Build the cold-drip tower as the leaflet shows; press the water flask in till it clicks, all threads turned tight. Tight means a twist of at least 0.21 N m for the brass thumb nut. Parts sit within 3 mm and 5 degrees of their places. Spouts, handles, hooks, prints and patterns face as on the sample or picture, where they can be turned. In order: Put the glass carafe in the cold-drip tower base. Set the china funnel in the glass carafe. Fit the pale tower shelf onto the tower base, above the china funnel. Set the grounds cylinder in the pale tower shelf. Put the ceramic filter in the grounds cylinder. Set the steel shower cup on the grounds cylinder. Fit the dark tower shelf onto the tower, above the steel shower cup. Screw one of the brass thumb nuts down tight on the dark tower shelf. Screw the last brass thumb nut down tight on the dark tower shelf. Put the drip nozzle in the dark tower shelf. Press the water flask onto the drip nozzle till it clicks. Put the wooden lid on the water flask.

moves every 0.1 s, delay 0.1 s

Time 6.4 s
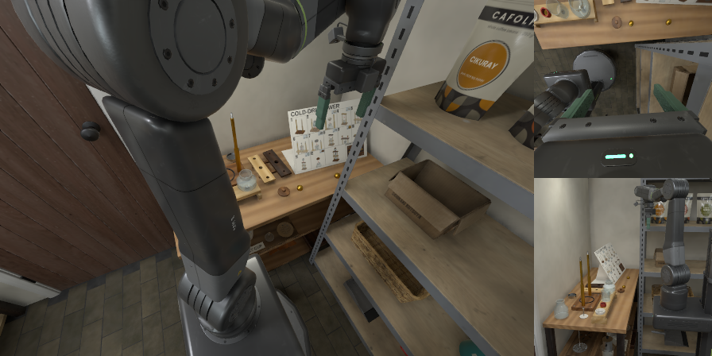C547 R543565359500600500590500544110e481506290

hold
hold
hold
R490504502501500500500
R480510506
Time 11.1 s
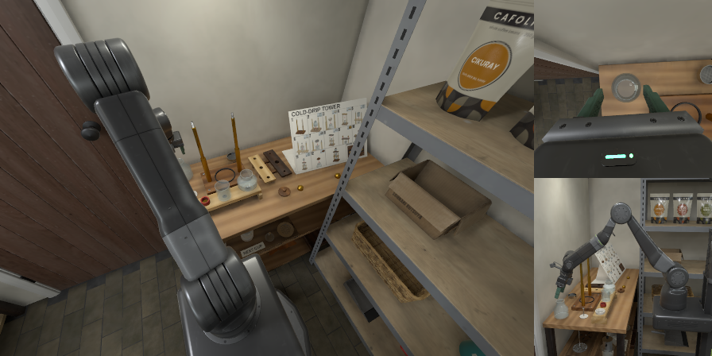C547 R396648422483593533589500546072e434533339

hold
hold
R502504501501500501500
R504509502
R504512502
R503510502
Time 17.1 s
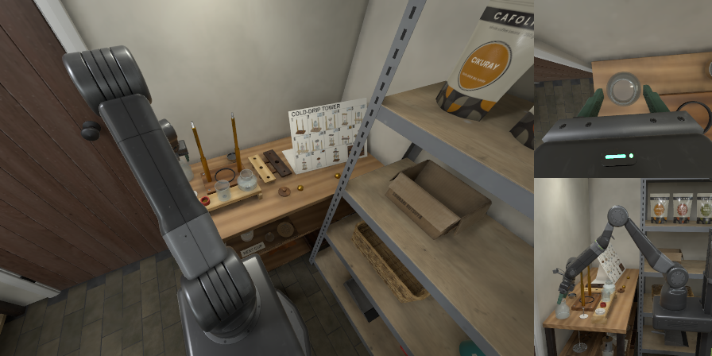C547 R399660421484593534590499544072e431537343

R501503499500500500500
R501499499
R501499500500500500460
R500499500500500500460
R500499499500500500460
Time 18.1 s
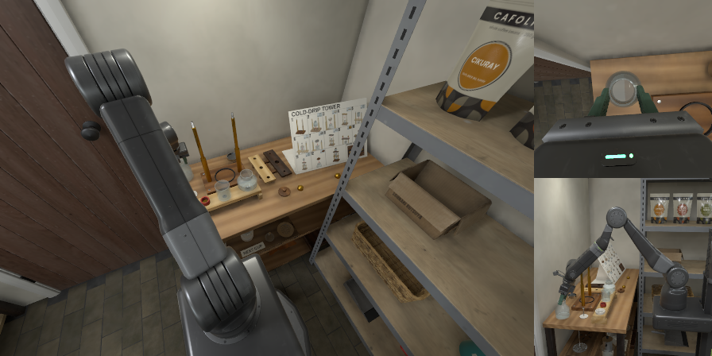C547 R399661421484593534590500544048e431538343

R500499499500500500490
hold
R501499499
hold
hold
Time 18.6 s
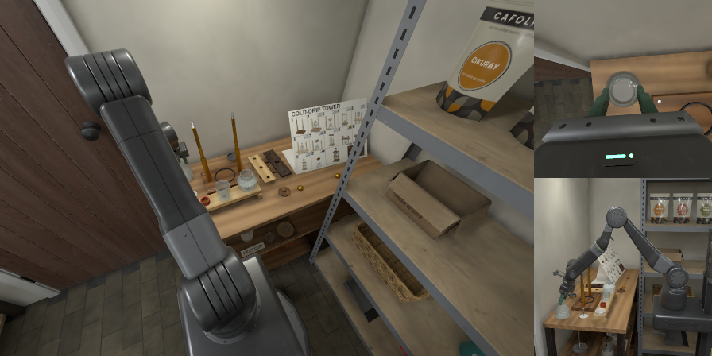C547 R399661421484593534590500544048e431538343

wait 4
R501490499
R501481498
R505473490501500500500
R509470480
R516466469
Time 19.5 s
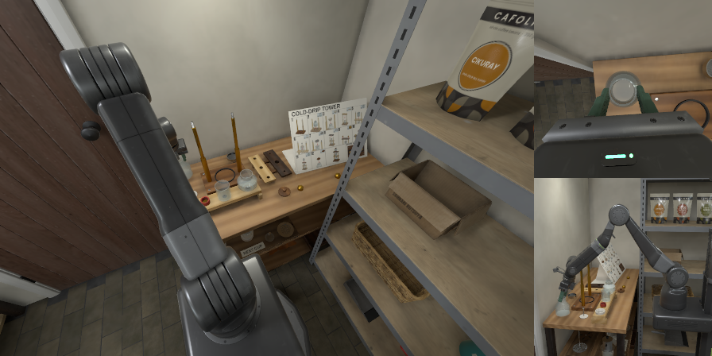C547 R400653419484593534590500544048e435531337

R520465463
R525466462
R528467464
R533468467499501500500
R537468471
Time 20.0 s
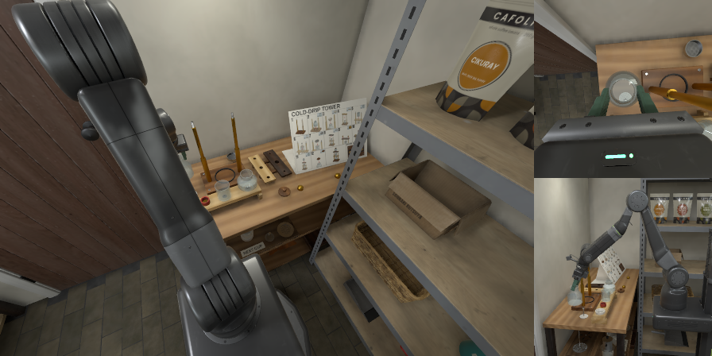C547 R412635401484592534590500544048e450515317

R542470478
R546473486
R549480496
R550488505
R545501518
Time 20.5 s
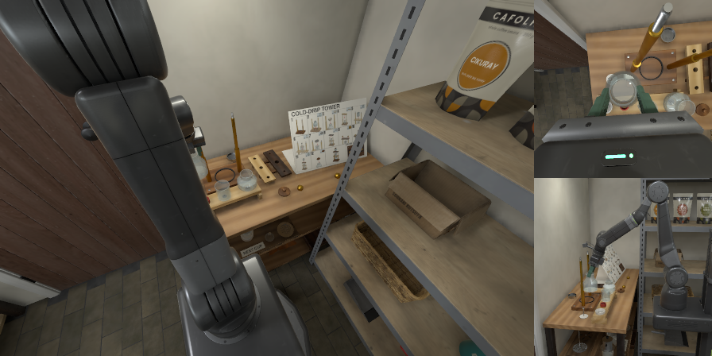C547 R436622393483593534590500543048e465509304

R537514527
R526528533
R517536534
R509542530501500499500
R504543524
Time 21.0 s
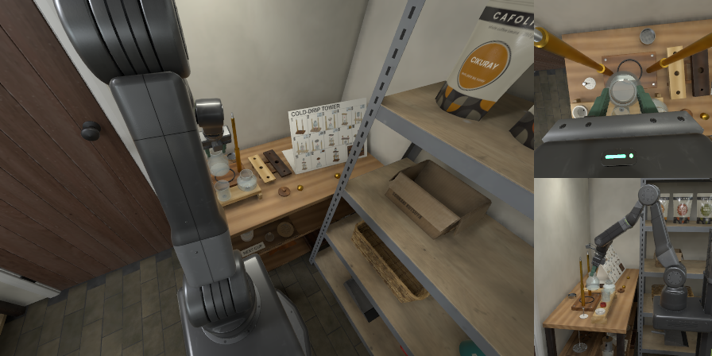C547 R451634408484593534590500543048e463516325

R500535517501499500500
R498524510
R498511504
hold
hold
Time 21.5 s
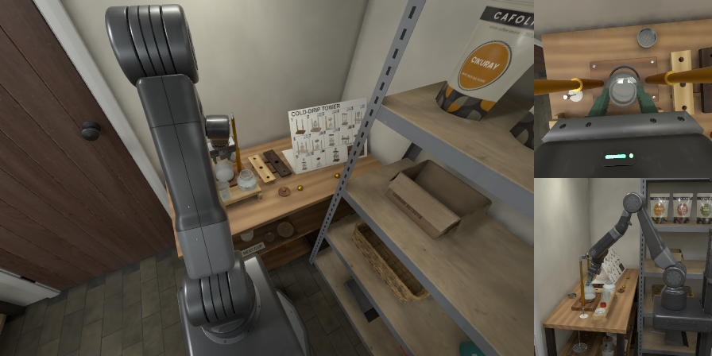C547 R450648415484593534590500544048e460522336

hold
hold
hold
R499499499
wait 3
R499503503
R498507508499500500500
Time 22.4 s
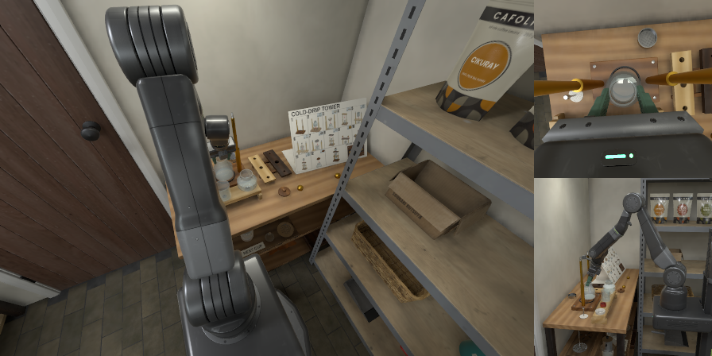C547 R450648415484593534590500544048e460522337

R498510510
R498510508
R499510504
R500507501
hold
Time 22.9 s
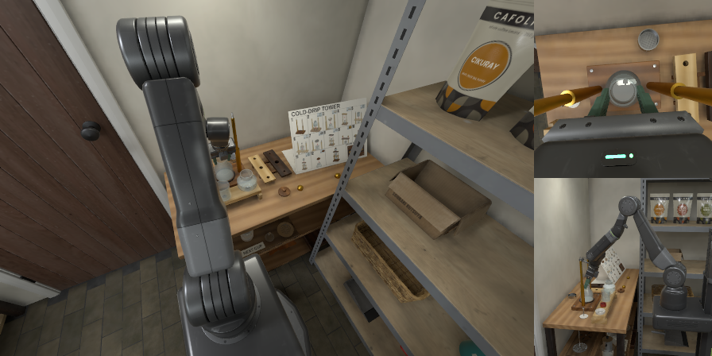C547 R449654419484593533590500544048e458526342

R500500499
hold
hold
R500500499500500500520
hold
hold
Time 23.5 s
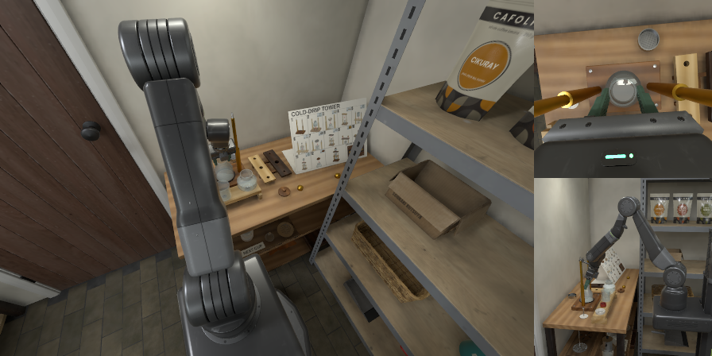C547 R449654419484593534590500544048e458527343

hold
hold
hold
R500498499
R500490499
R501480498
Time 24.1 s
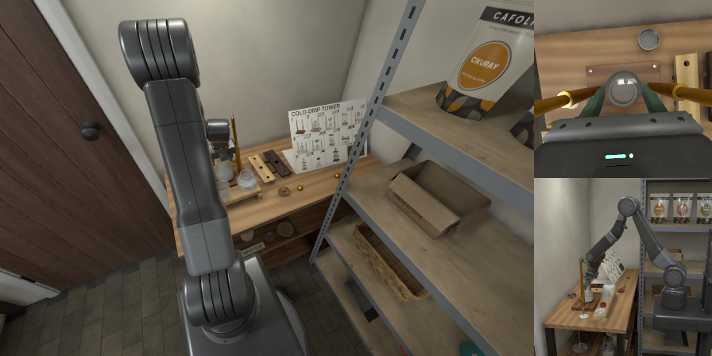C547 R449653419484593533590500544068e459526341

R503476494500501500500
R505478488500503500500
R506486476500507500500
R505493466500512500500
R498493467500515500500
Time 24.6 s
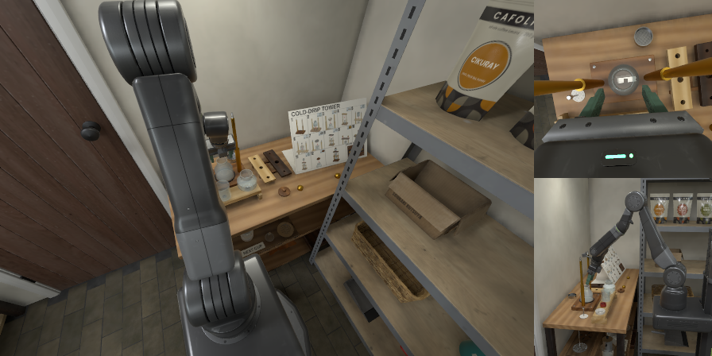C547 R452644410487593535594500534068e460519330

R491491474500518500508
R485490480500519500500
R482491482500519500500
R481493483500519500500
R481496483501520501500
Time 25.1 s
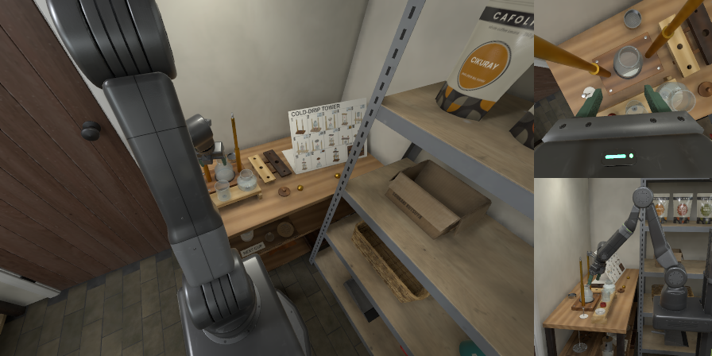C547 R444640399500593537600499502076e456515320

R482499483501520501500
R482502482500519500500
R483505481499519500500
R483508479500520501500
R483511478500520501500
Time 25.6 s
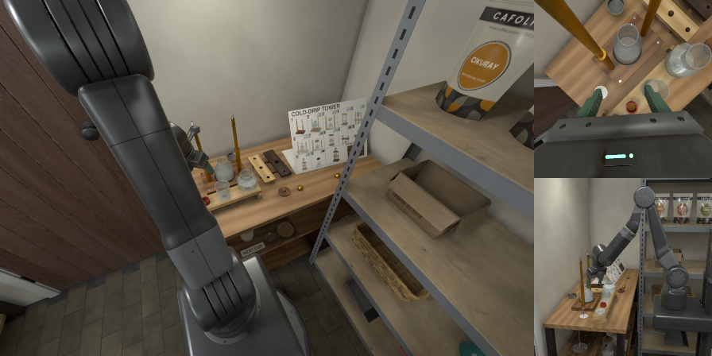C547 R435642389513593535594500466076e449515317

R482514476500519500500
R482518474500519500500
R482520472500519501500
R483523471500519501500
R483524471500518500500
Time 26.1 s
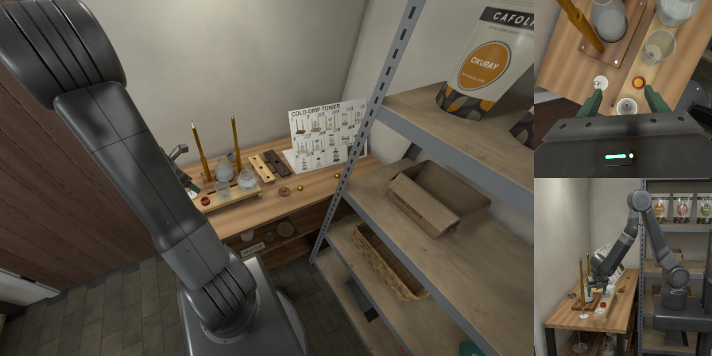C547 R425652376524593529577500436076e437520318

R486521475500515500500
R490515482500511501500
R496508490
hold
R501500499499500500500
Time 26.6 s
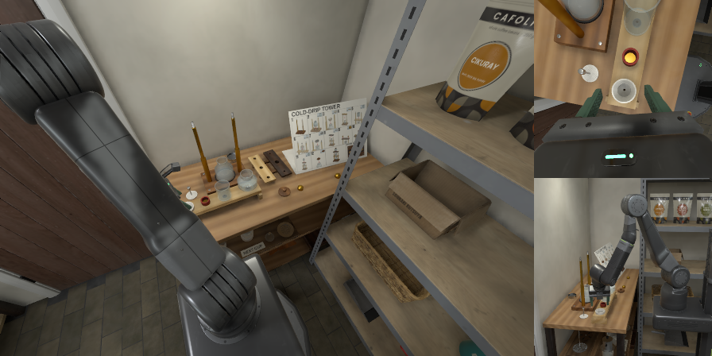C547 R421659368528593525565500424076e429524318

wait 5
R501499500
hold
hold
R501506500
R501512500
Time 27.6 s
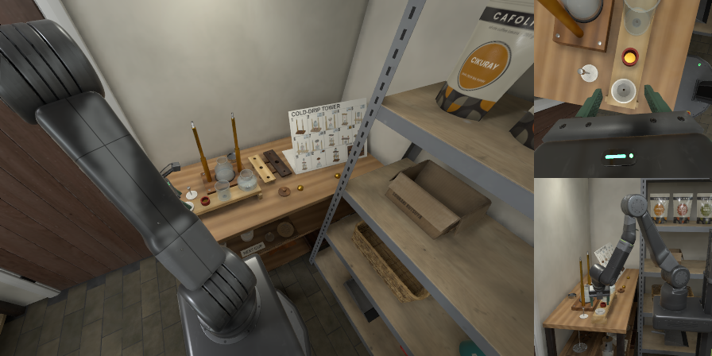C547 R421659368528593524565500424076e428524318

R501518499
R500519499
R501518499
R501513499
R501507499
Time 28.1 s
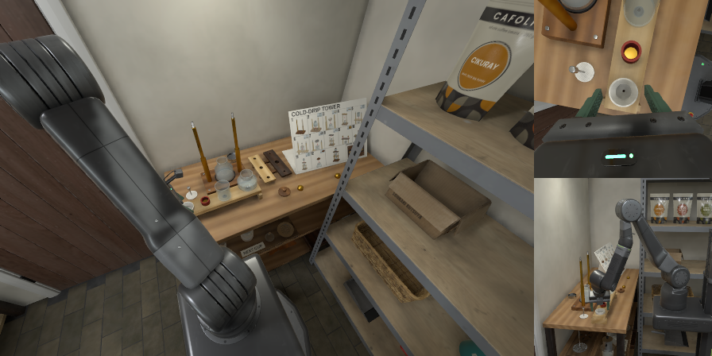C547 R421668368529593524565500424076e422530323

hold
hold
R501499500501500500460
R501499500501500500460
R501499499500500500460
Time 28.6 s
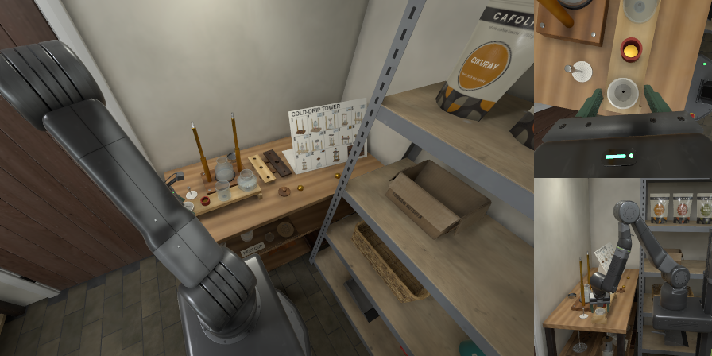C547 R421669368529593525565500424076e422531324

R500499499500500501460
R500500500500500501460
R501500500500500500490
R501499500500500500490
R501499499500500500490
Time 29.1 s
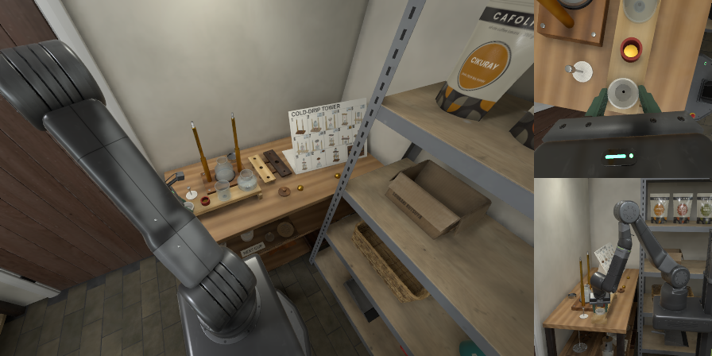C547 R421669368528593525565500424054e422530324

hold
hold
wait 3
R500490500
R501479500
R502469502500499500500
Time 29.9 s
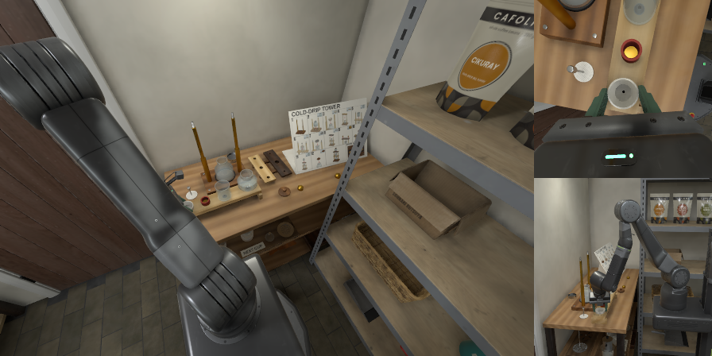C547 R421665368528593524565500424054e425528321

R504465505500497500500
R509466514500491500500
R515469523500485500500
R518474528500482500500
R519478528501482500500
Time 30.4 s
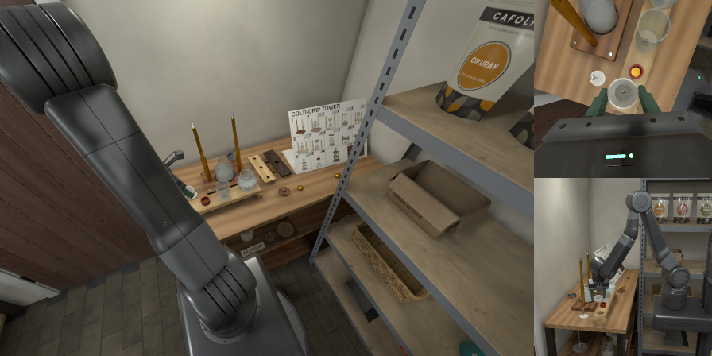C547 R426649377523593529579500438054e439518316

R518481526501481500500
R518483524501481500500
R519486524500481500500
R519488523500481499500
R518490521501481499500
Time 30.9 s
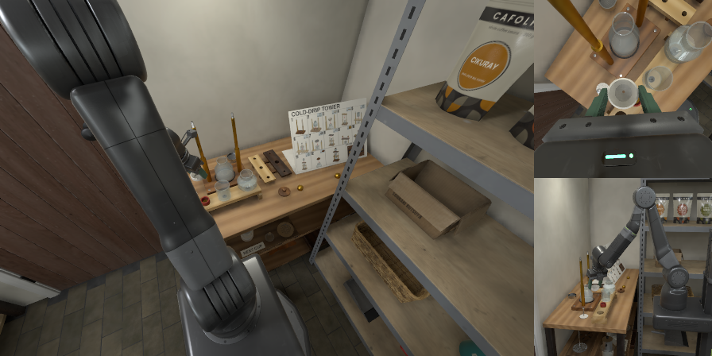C547 R435641390511593535595500469054e451515317

R518492520501481500500
R518494519500481500500
R518495519500481500500
R517497519500481500500
R517498520500481499500
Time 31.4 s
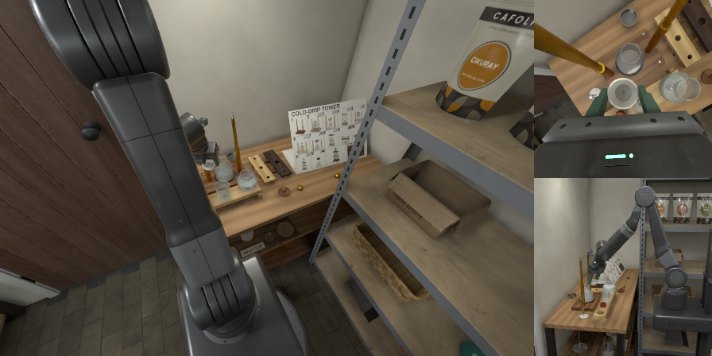C547 R445638401498593537600501503054e458514320

R515499521500481499500
R513500522500480499500
R509502526500481500500
R505504530500482500500
R499507527500487500500
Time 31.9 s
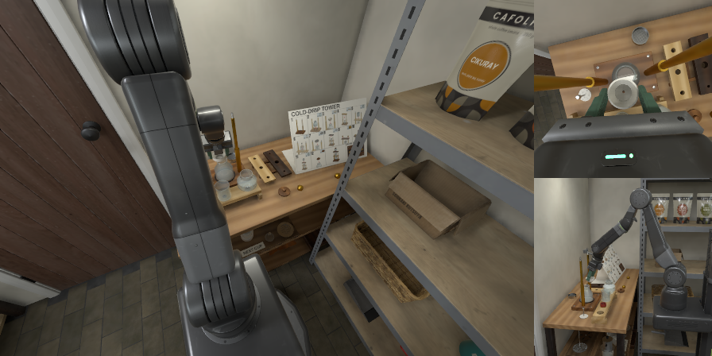C547 R450639415486593534593501537054e461518329

R496509519501493500500
R496506509
R499502502
hold
hold
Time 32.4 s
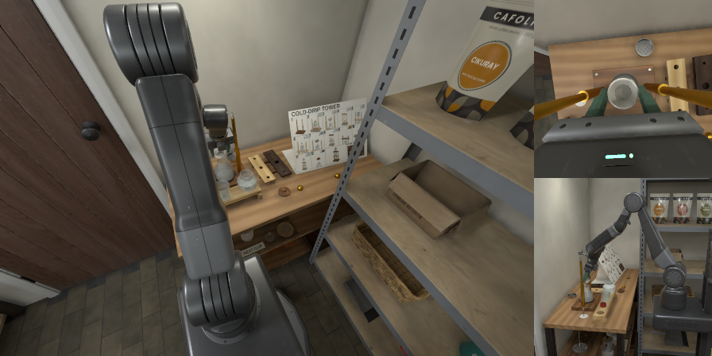C547 R449642420484593534590500543054e461521335

R500505499500499499500
R499511499
R499515499
R500514499
R500513499
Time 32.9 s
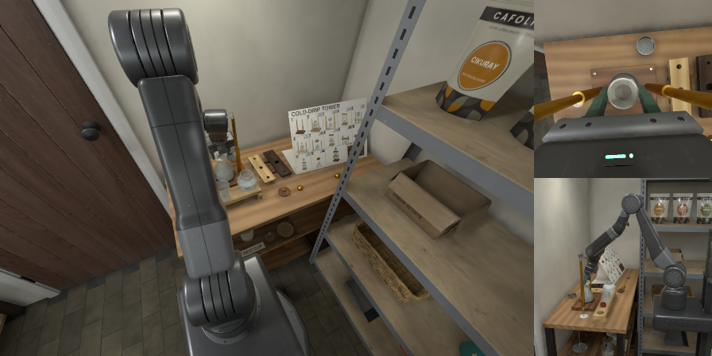C547 R449647420484593534590500543054e459524338

R500511498
R500506499
R500501499
hold
hold
R500500499500500500518
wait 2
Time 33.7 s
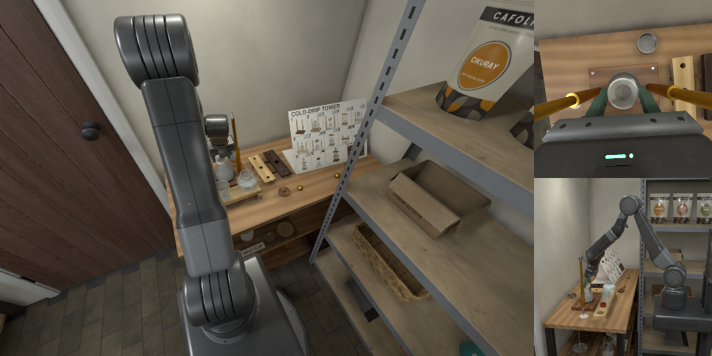C547 R449651420484593534590500543054e459525340

hold
hold
hold
R501493499
R501484499
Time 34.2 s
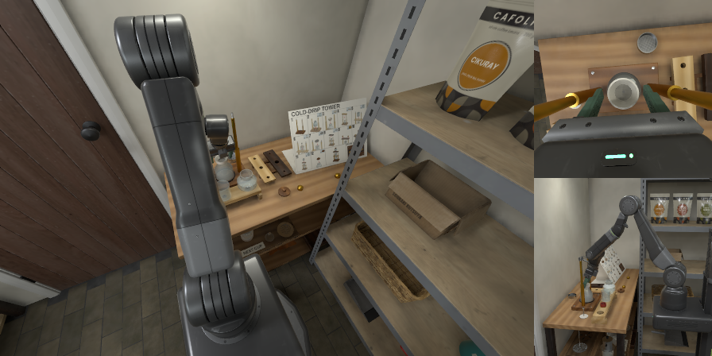C547 R449650420484593534590500543072e459525340

R502479495
R505482488
R514491480501500498500
R524502474501501497500
R533509476500501495500
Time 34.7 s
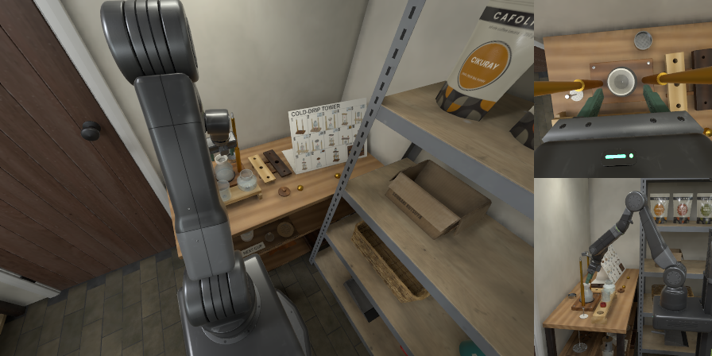C547 R455644413486593535590497543072e462519332

R540509487499501493500
R546507500496501492500
R550504510494502492500
R552504516492501492504
R553506516490500492500
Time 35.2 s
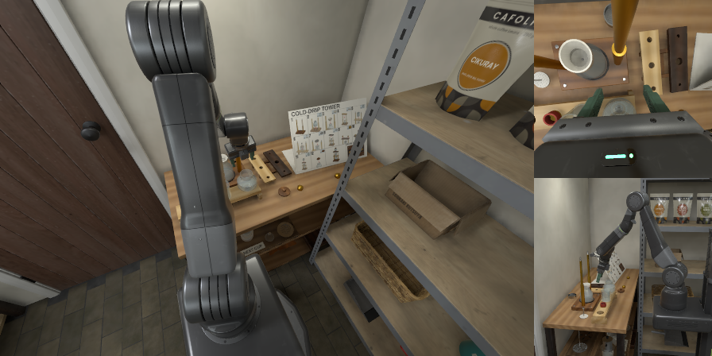C547 R479648414499596527590489542072e470522338

R551512512488500494500
R549519507487499497500
R541525507487498500500
R528528510487498503500
R511529516489499505500
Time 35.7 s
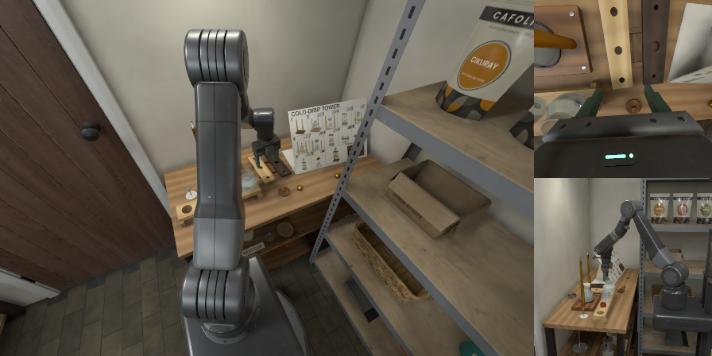C547 R502659420502600504589497546076e480535355

R494527524493499507500
R484521524
R481514517501499500500
R486507508502499497500
R493501503
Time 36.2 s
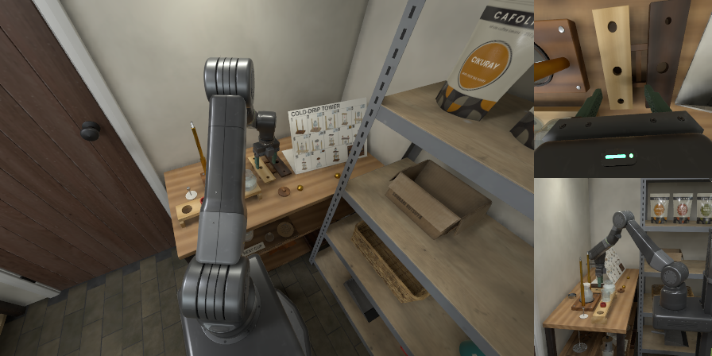C547 R496669429498600498588503548076e479547366

hold
R500499499501500500500
hold
hold
R499505499
